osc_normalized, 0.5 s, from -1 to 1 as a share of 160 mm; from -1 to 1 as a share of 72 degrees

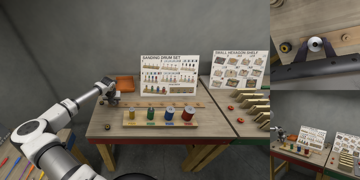R 818 147 25, 29 0 -96, 0 -100 0, 42. Base. Head 0 41. Camera 254 0 634, 75 0 -66, 0 -100 0

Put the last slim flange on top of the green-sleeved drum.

[-0.004, -0.003, 0.111, 0.000, 0.000, 0.000, 0.43, 0.000, 0.000, 0.000, 0.000, 0.000]
